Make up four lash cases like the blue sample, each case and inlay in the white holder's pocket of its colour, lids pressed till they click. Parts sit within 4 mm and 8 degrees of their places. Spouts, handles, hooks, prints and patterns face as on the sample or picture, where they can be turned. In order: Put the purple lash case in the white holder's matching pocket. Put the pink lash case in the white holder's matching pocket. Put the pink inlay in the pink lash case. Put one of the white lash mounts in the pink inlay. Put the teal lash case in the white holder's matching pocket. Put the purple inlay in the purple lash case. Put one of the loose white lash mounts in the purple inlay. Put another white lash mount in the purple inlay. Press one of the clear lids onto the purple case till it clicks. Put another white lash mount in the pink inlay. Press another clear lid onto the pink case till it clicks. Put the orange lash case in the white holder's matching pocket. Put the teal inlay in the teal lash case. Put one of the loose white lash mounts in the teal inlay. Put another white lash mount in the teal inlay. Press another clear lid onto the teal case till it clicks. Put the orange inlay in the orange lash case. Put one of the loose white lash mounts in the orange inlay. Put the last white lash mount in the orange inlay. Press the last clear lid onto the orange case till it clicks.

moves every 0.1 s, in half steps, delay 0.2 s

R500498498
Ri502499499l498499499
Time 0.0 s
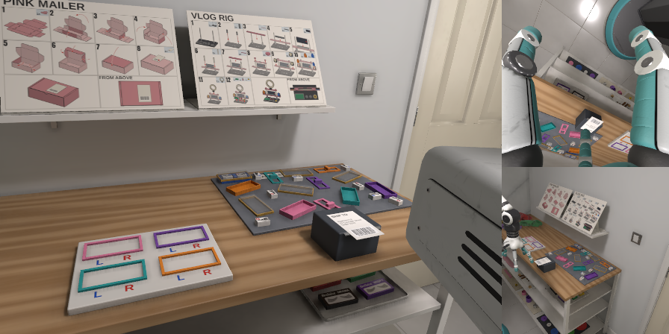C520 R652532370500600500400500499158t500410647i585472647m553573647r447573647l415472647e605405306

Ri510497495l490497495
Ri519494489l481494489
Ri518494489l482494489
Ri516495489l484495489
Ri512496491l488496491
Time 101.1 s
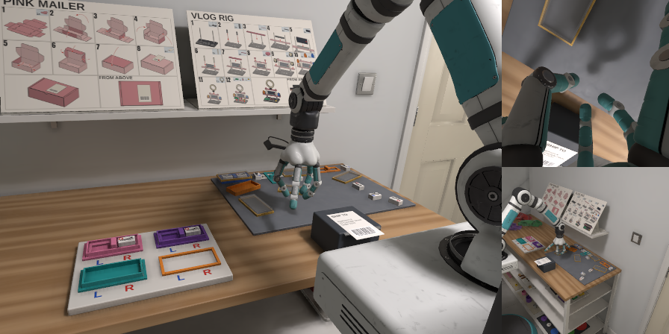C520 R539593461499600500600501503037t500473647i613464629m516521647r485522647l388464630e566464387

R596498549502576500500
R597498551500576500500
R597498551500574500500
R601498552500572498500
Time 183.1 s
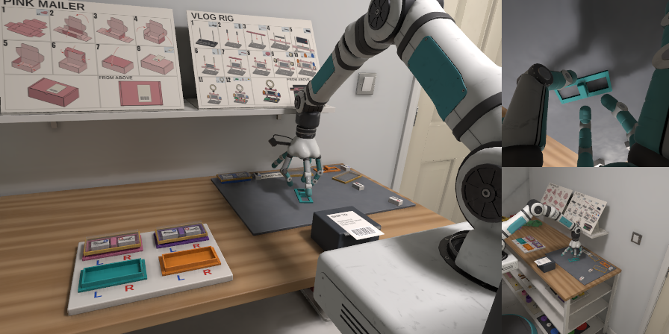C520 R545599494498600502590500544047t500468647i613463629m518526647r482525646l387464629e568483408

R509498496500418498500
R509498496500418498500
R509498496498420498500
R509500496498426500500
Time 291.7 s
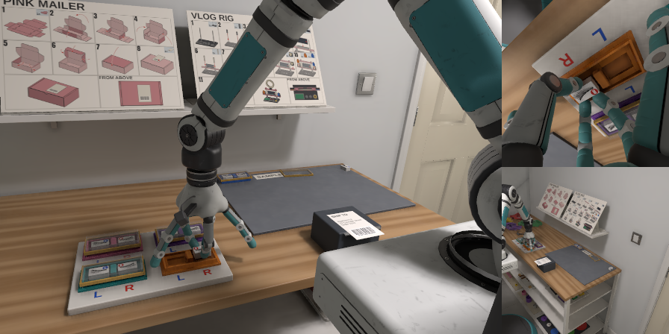C520 R480601401500600500462500592022t500480647i601467638m511515647r489515647l398467638e541464365

hold
Rt500505497m500496498r500497499
hold
Rt500503499m500498499r500499500
R502500500t500500501m500500501r500499500
Rm500501501r499500500
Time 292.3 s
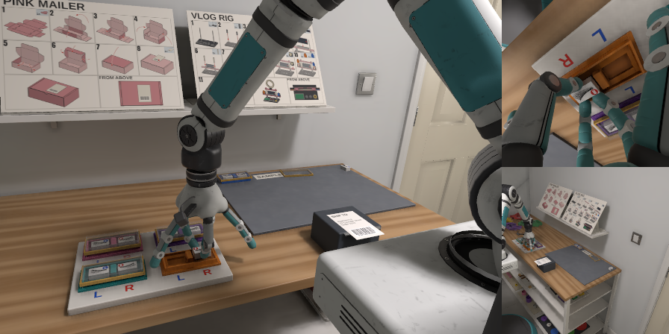C520 R480601401500600500462500592022t500480646i601467638m511515647r489515647l398467638e540464365

Rt500499500m501501500r499501500
Rt500499499
R504498499t500498499m502501499r499501499
Rt500496500m503503500r498503500
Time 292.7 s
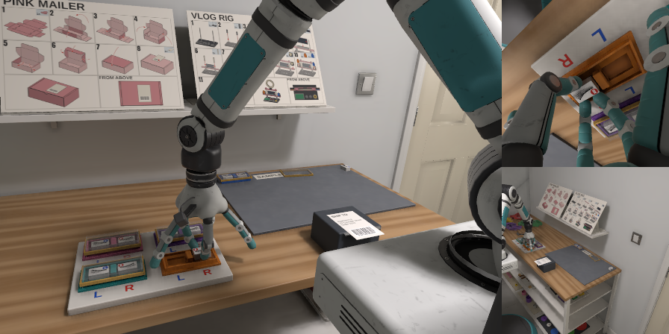C520 R480602401500600500462500592024t500479648i601467638m511516647r488516647l398467638e540465366

Rt500497500i501500499m502504500l499500499
Rt500499500i506498496m501503500r498503500l494498495
Ri508497494m500501500l491497493
Ri508497494
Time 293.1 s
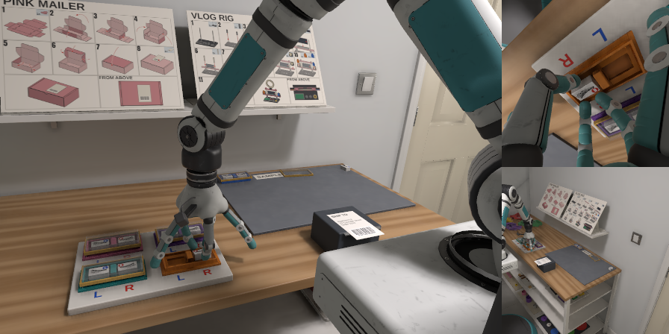C520 R480602401500600500462500592031t500475647i602467638m514519647r487518647l398467638e540465366

Ri506498495l494498495
hold
hold
R502498498500502500500t500498500i501500499m502502500r499502500
R502498498500504500500l499500499
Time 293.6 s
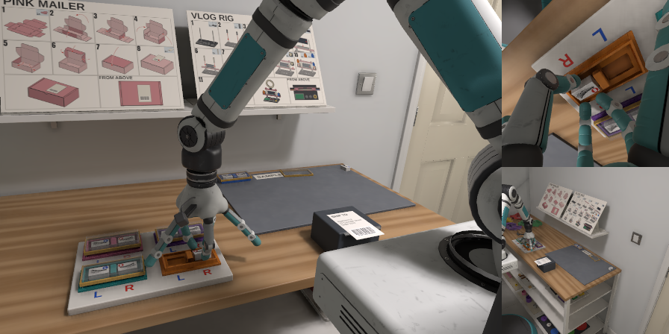C520 R480602401500600500462500592032t500476647i612464630m514519647r486519647l389464630e540465366

hold
hold
hold
R500496502
